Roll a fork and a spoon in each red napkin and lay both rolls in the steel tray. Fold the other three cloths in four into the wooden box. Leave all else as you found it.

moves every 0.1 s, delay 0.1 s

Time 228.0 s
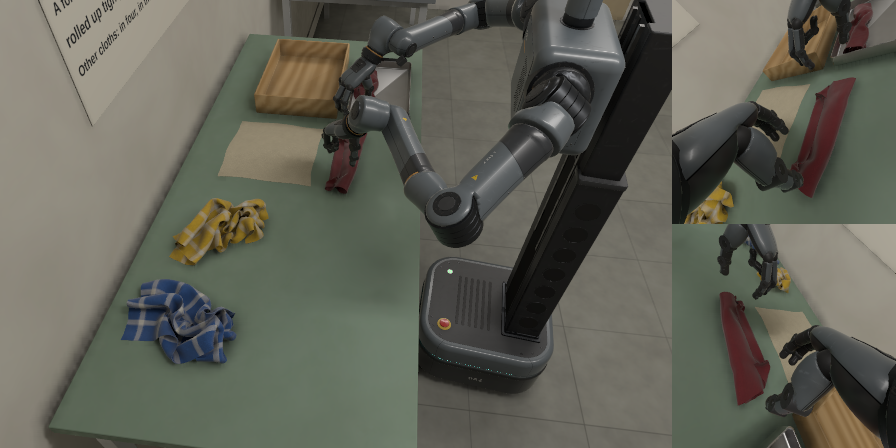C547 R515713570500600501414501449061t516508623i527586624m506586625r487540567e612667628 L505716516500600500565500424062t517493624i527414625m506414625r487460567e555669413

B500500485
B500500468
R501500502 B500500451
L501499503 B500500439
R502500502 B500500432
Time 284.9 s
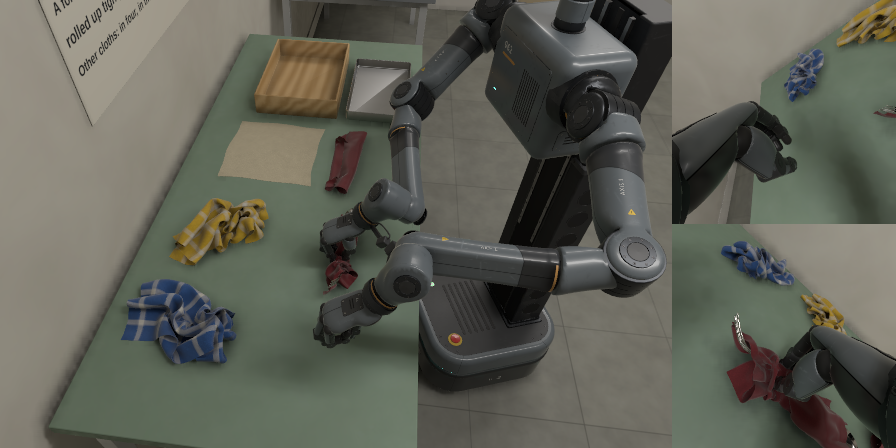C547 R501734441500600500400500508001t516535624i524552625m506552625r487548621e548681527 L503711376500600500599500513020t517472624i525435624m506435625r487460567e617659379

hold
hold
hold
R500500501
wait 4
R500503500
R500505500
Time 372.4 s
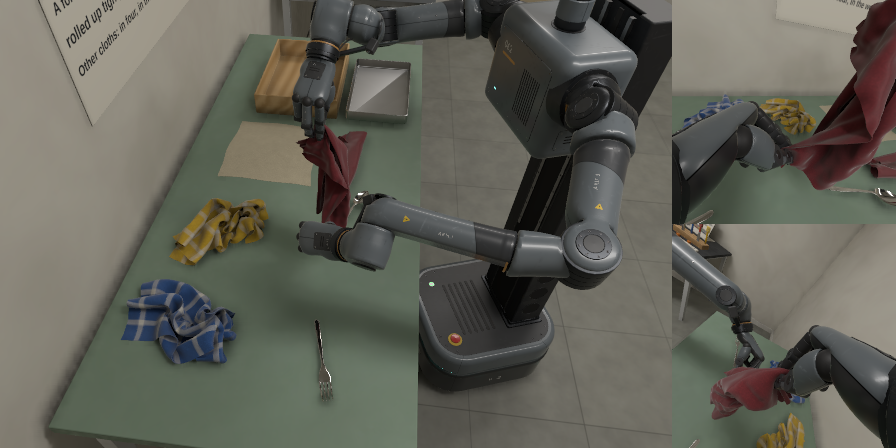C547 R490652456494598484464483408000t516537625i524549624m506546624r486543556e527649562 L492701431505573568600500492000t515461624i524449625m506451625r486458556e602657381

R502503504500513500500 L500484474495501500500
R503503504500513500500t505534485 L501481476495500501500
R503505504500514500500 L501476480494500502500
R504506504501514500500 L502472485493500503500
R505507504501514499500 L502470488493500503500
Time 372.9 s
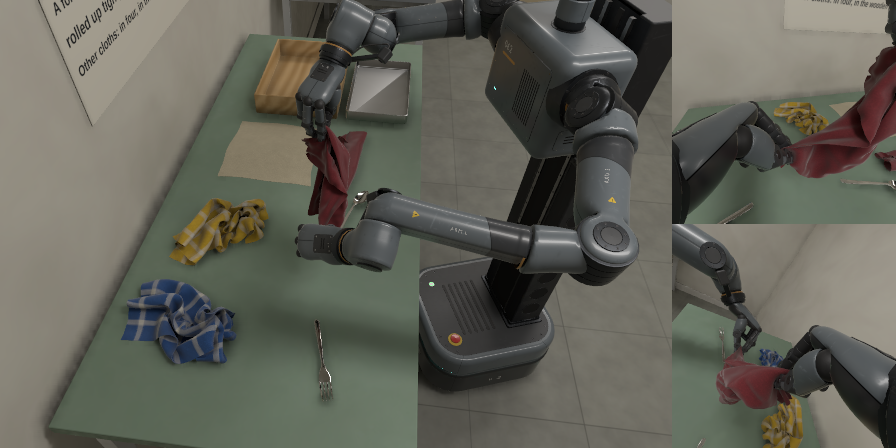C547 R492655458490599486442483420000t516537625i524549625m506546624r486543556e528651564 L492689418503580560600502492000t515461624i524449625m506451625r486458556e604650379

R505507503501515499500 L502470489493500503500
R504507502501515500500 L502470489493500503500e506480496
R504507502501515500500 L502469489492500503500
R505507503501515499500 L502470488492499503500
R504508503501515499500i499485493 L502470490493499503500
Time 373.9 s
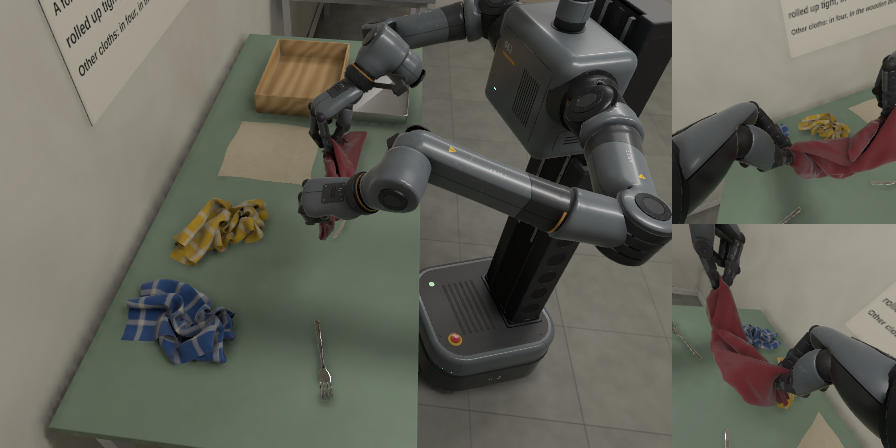C547 R496665459490599487409486462000t516537625i524549624m506546624r486543556e529655559 L493659408493592539599511492000t515461624i524450625m506451625r486458556e609635377

R502519497492514496500 L501472501494499504500
R503519496492514496500 L501472502494500504500
R503517497493513496500 L500476501495500503500
R502513497494510497500 L500481501496499502500
R500507499496506498500 L500488501
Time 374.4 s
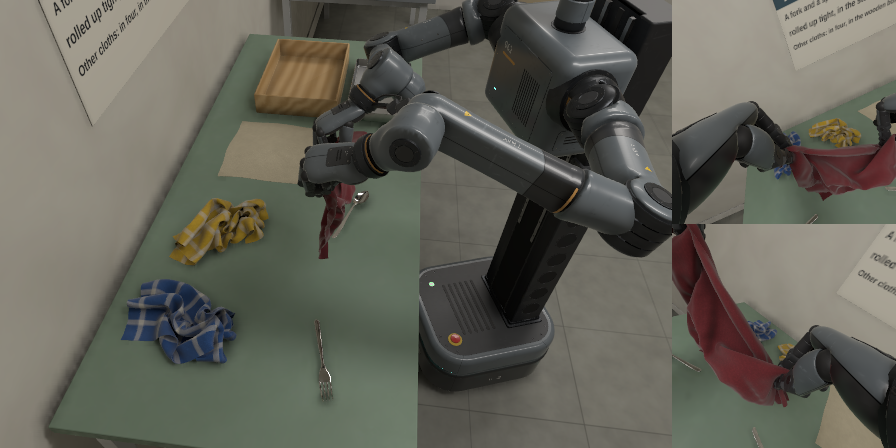C547 R497674457494597475401490487000t516537625i524549624m506546624r486543556e531664557 L493645409486595528598517492000t515461624i524450625m506451624r486458556e609631377

R500503500 L501495500499500501500
hold
L500500500
hold
hold
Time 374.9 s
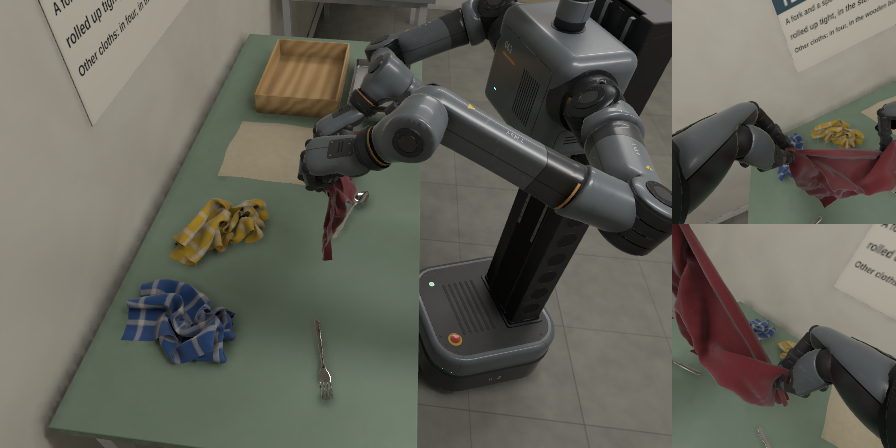C547 R497676457494596473401491491000t516537625i524549624m506546624r486543556e532666556 L493643409485595527598518492000t515461624i524450625m506451624r486458556e609630377

hold
hold
hold
Rt504529488i499490496m500492494r500500501
Rt502510495i501505501m500507499r500499505
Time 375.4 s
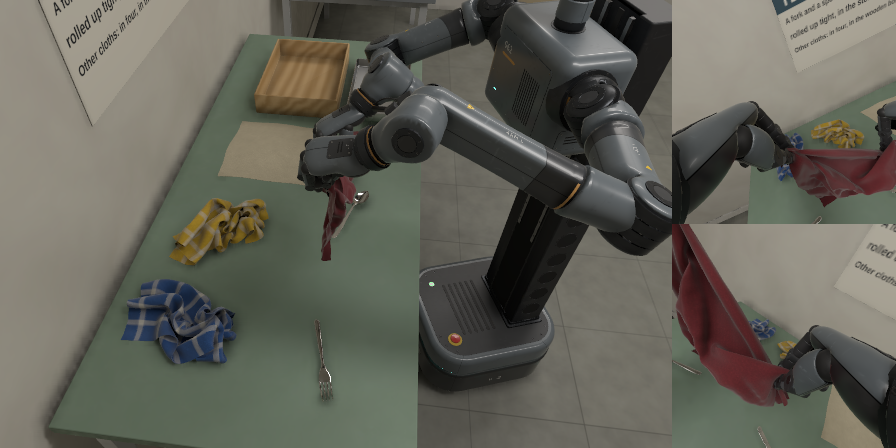C547 R497676457494596473401491491000t516537625i524550624m506546624r486543557e532666556 L493643409485595527598518492000t515461624i524450625m506451625r486458556e609630377

Rt501490499i502518501m500521501r500500507
Rt500483499i502522500m500525501r500498508
Rt500480501i502519498m500519501r500498506
Rt500490500i501510499r500499503
hold
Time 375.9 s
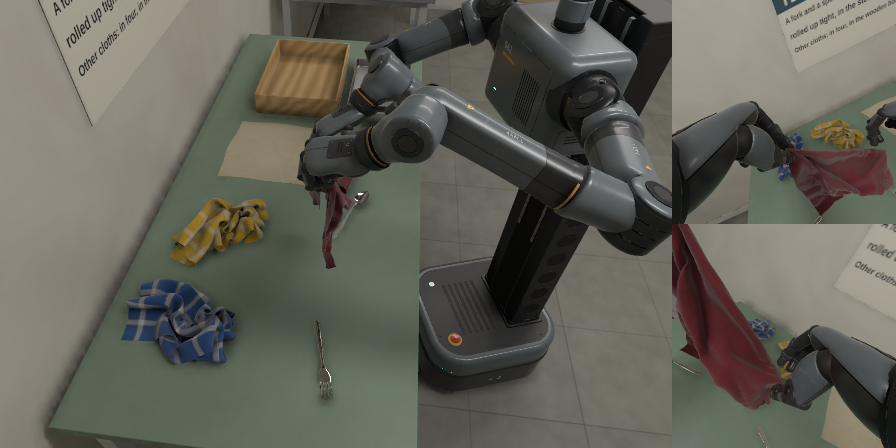C547 R497676457494596473401491491034t517521624i526572625m506572625r487540566e532666557 L493643409485595527598518492000t515461624i524450625m506451625r486458556e609630377

hold
hold
hold
hold
hold
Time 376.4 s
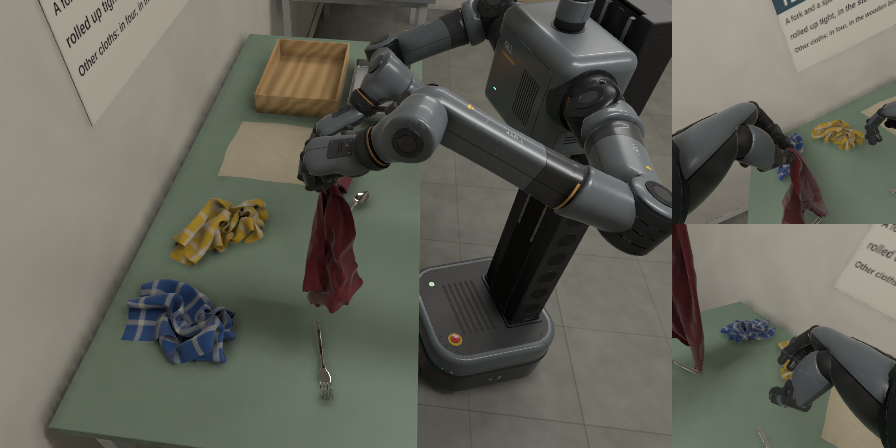C547 R497676457494596473401491491037t517520623i526574625m506574625r487540567e532666557 L493643409485595527598518492000t515461624i524450625m506451625r486458556e609630377

R501503505497502499500
R501508510493503498500
R501513513489505496500
R500517513486506495500
R500521504485505497500e515522518
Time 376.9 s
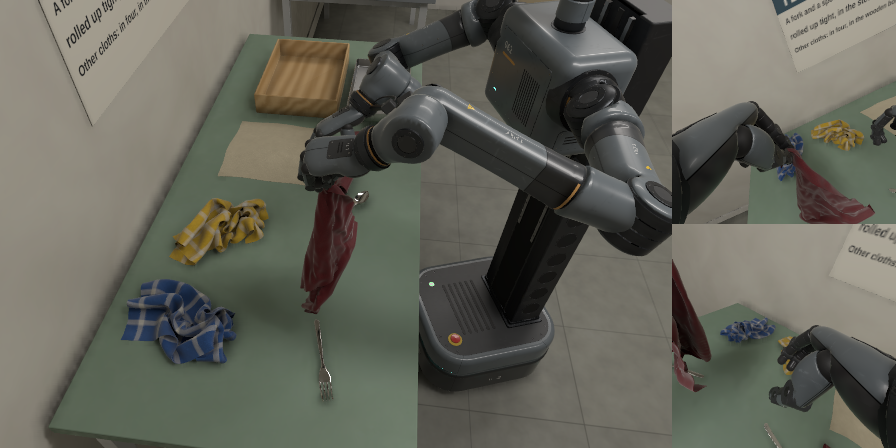C547 R498681461497591459400496499037t517520623i526574625m506574625r487540567e537674564 L493643409485595527598518492000t515461624i524450625m506451625r486458556e609630377

R499524494486504499500
R499526487487503499500
R499527484487503499500
R499527484487503500500
R499526485487503500500
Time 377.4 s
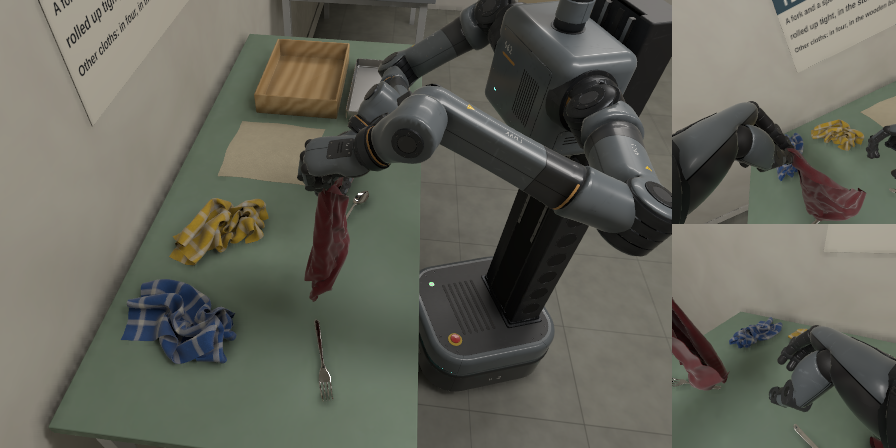C547 R497694454495579438400499506037t517520623i526574625m506574625r487540567e545685566 L493643409485595527598518492000t515461624i524450625m506451625r486458556e609630377

R499522488489502500500
R499516491492502500500
R500508496e504503499
hold
R500499500
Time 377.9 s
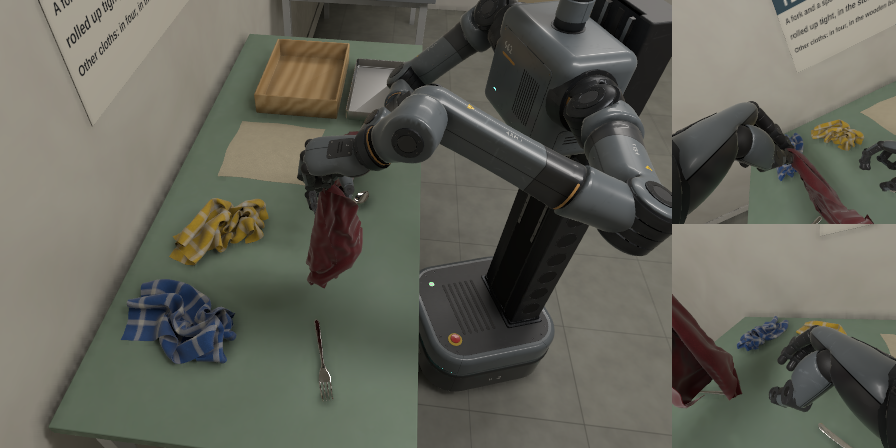C547 R497701450494571430400500509037t517520623i526574625m506574625r487540567e550690565 L493643409485595527598518492000t515461624i524450625m506451625r486458556e609630377

hold
hold
hold
hold
R500499500
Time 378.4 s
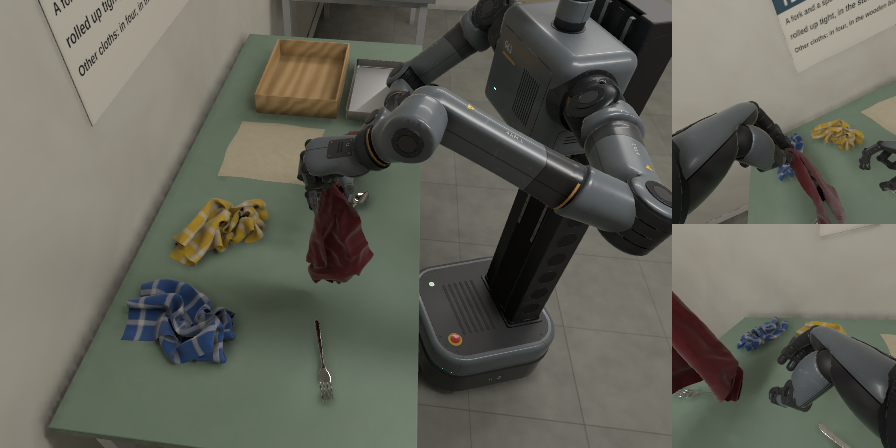C547 R497701450494571430400500509037t517520623i526574625m506574625r487540567e550690565 L493643409485595527598518492000t515461624i524450625m506451625r486458556e609630377

hold
hold
hold
hold
hold
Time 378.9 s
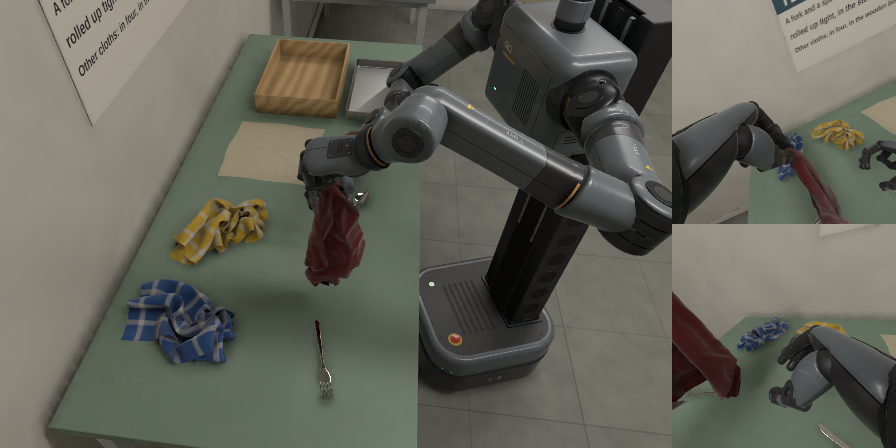C547 R496701449494571430400500509037t517520623i526574625m506574625r487540567e550690565 L493643409485595527598518492000t515461624i524450625m506451625r486458556e609630377

hold
hold
hold
hold
hold
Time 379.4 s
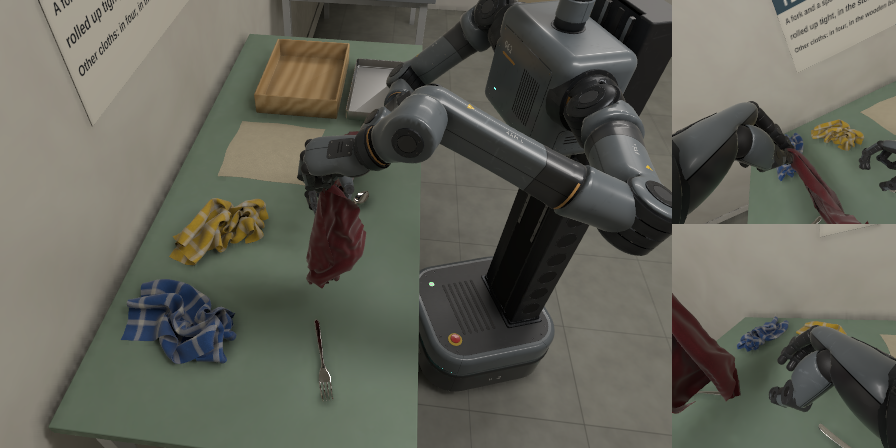C547 R496701449494571430400500509037t517520623i526574625m506574625r487540567e550690565 L493643409485595527598518492000t515461624i524450625m506451625r486458556e609630377

hold
hold
hold
hold
hold
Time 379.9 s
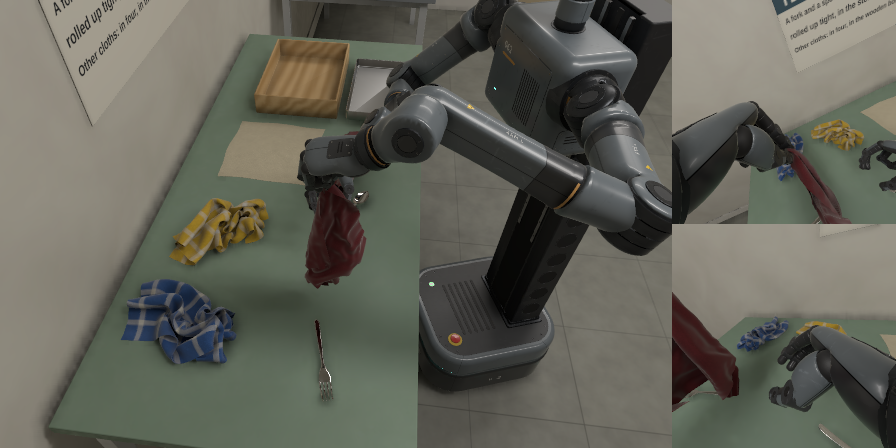C547 R496701449494571430400500509037t517520623i526574625m506574625r487540567e550690565 L493643409485595527598518492000t515461624i524450625m506451625r486458556e609630377

hold
hold
hold
hold
hold
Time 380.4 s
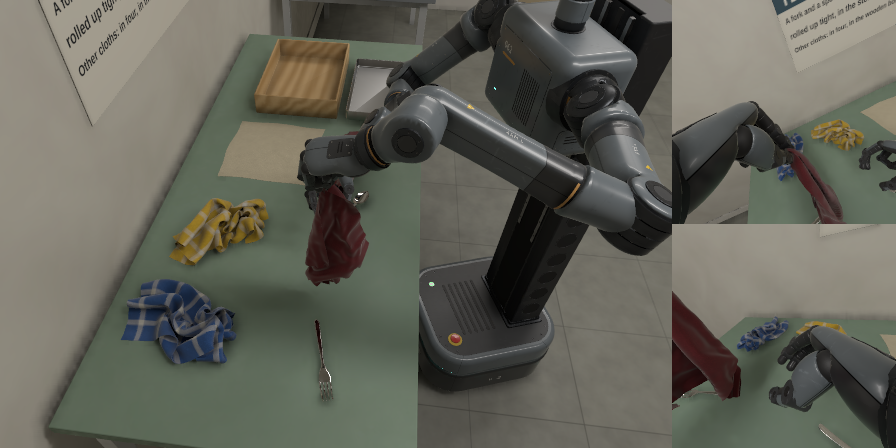C547 R496701449494571430400500509037t517520623i526574625m506574625r487540567e550690565 L493643409485595527598518492000t515461624i524450625m506451625r486458556e609630377

hold
hold
hold
hold
hold
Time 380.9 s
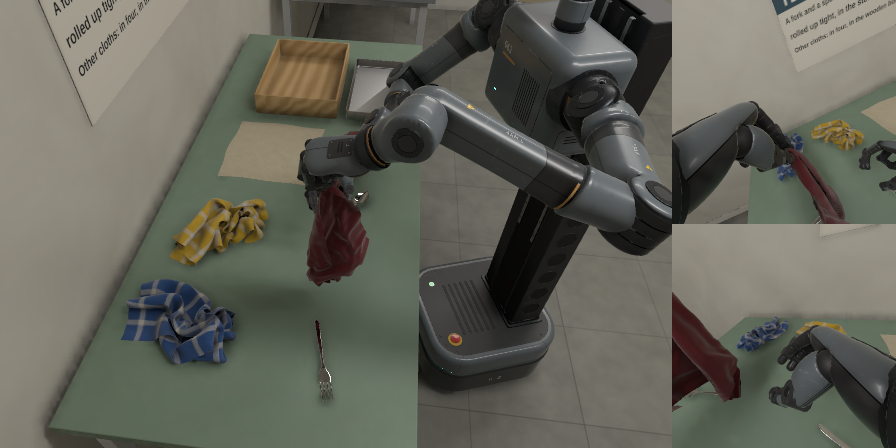C547 R496701449494571430400500509037t517520623i526574625m506574625r487540567e550690565 L493643409485595527598518492000t515461624i524450625m506451625r486458556e609630377

hold
hold
hold
hold
hold
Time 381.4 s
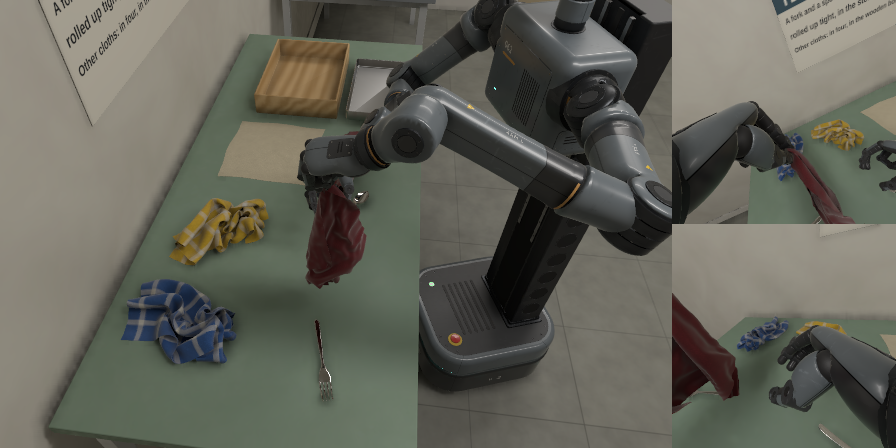C547 R496701449494571430400500509037t517520623i526574625m506574625r487540567e550690565 L493643409485595527598518492000t515461624i524450625m506451625r486458556e609630377

hold
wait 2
R505497497499500500500t500501500
R511493493498500500500t500505500i500498500m500498500
R518489489497500500500t500501500i500499500m500499500
R522486486497500500500t500504499i500497499m500497499
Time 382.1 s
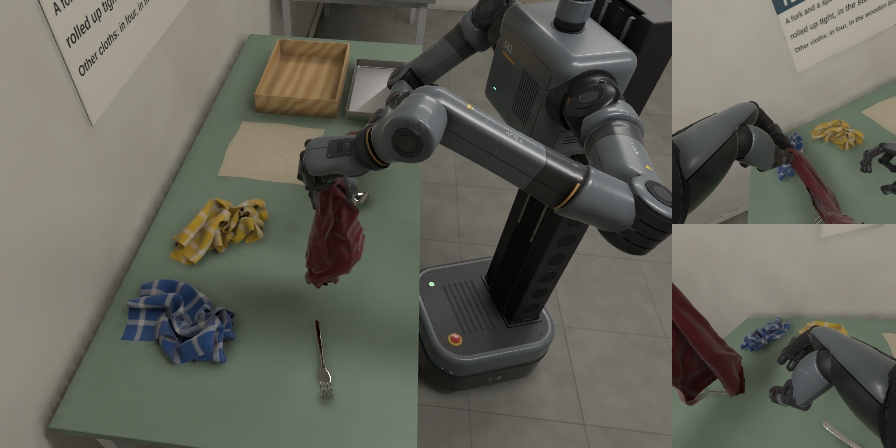C547 R501698447494569428400500509033t517523623i526572625m506572625r487540567e550691563 L493643409485595527598518492000t515461624i524450625m506451625r486458556e609630377

R524485484496500500500t500499500i500499500m500499500
R523486484496500500500
R520488483497500501500i500501500m500501500e500501486
R515491482498500501500m500501500
R510495481
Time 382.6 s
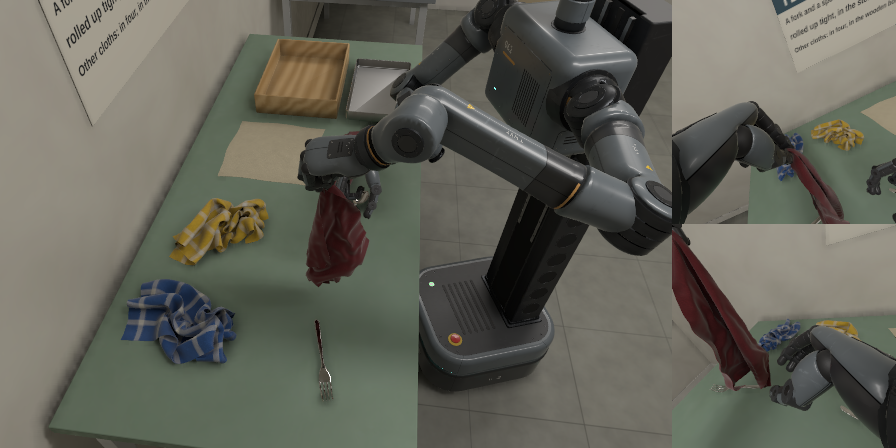C547 R511691439493565424400500509033t517522623i526572624m506572624r487540567e552693557 L493643409485595527598518492000t515461624i524450625m506451625r486458556e609630377

R507498480
R504499483
R503499488
R502499495
hold
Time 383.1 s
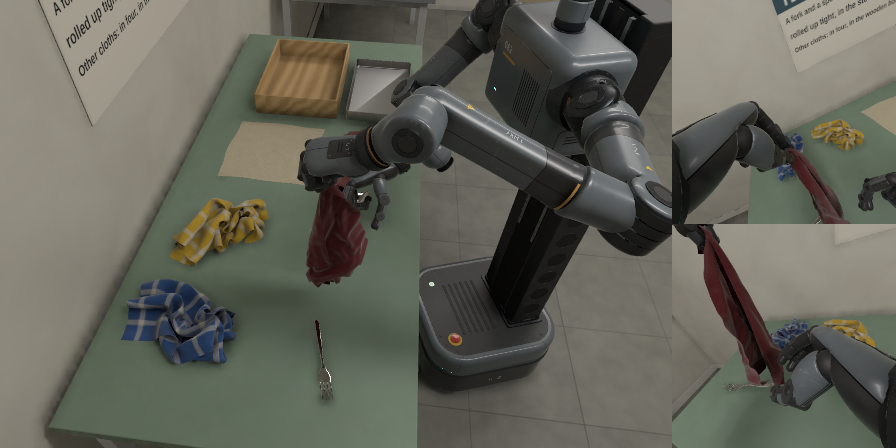C547 R514690430493564424400500509033t517522623i526572624m506572624r487540567e552692548 L493643409485595527598518492000t515461624i524450625m506451625r486458556e609630377

hold
hold
hold
hold
R500500500
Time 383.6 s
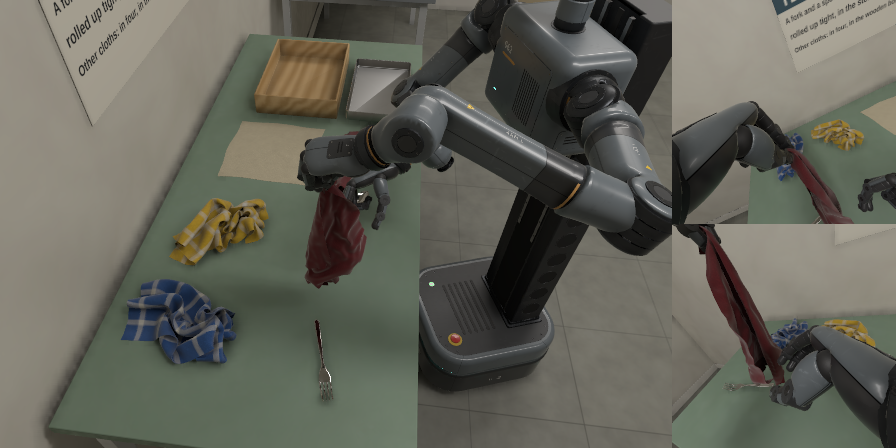C547 R514690430493564424400500509033t517522623i526572624m506572624r487540567e552692548 L493643409485595527598518492000t515461624i524450625m506451625r486458556e609630377

hold
hold
R499500497e495495499
R499501493e491491497
R498501489e489488494
R498501486e492490490
